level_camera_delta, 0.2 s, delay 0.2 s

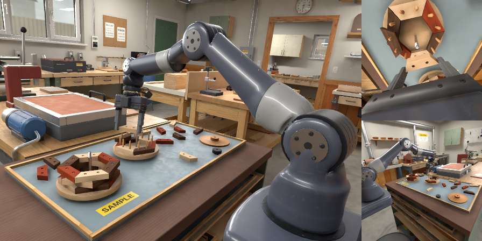R -174 283 862, -4 97 -24, 93 -5 -37, 83. Base. Camera 1286, 2 27 96, 100 -7 0

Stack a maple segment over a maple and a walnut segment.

R527518474490456507490 B500500500
